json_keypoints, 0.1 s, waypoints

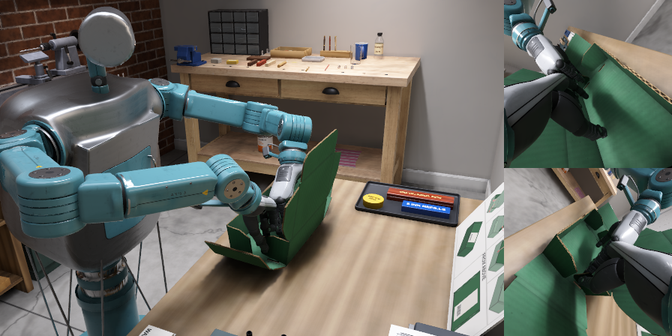R 569 -79 38, 19 -1 -98, 9 100 1, 0, tips 17 40 123, 17 51 126, 6 45 63. L 584 17 34, 22 -2 -98, 2 100 -1, 48, tips 16 -4 125, 15 -90 125, 6 -43 74. Base. Camera 884 -814 563, -39 83 -40, 91 41 -4
{"right": {"points": [546.2, -77.2, 155.6, 567.9, -88.6, 37.7, 569.8, -68.7, 37.9], "thumb": [16.9, 40.0, 123.3], "index": [16.7, 51.2, 125.6], "middle": [6.3, 44.9, 62.8]}, "left": {"points": [557.9, 19.1, 150.7, 584.5, 51.1, 33.2, 583.2, -16.8, 34.0], "thumb": [15.6, -3.7, 124.9], "index": [15.2, -89.8, 125.4], "middle": [6.0, -43.4, 74.3]}, "base": [0.0, 0.0, 0.000]}

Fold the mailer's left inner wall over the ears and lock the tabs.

{"right": {"points": [549.4, -77.8, 139.8, 563.6, -89.5, 20.8, 565.5, -69.6, 20.8], "thumb": [18.8, 66.7, 110.2], "index": [22.5, 20.4, 108.7], "middle": [6.3, 45.0, 62.8]}, "left": {"points": [559.4, 20.6, 149.9, 585.4, 50.7, 31.8, 583.7, -16.7, 33.5], "thumb": [15.3, -3.4, 124.9], "index": [15.3, -89.9, 125.0], "middle": [6.0, -43.5, 74.8]}, "base": [0.0, 0.3, 0.001]}
